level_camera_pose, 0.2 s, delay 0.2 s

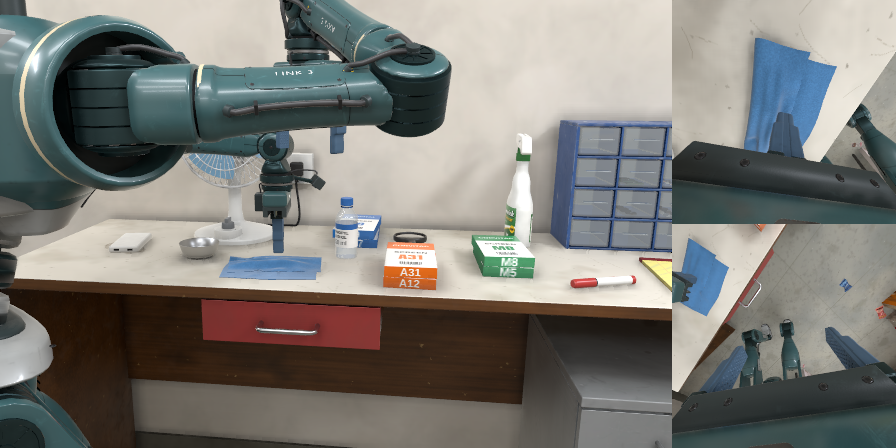R -42 75 906, 0 100 0, 72 0 -69, 110. L -118 311 1174, 1 100 -1, -1 -1 -100, 0. Base. Camera 469, 0 22 98, 100 -1 0
R490519476500600500572500431110 L471578544501600499499499400000 B500500500

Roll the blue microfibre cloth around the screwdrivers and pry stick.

L470584543501600499499499400000
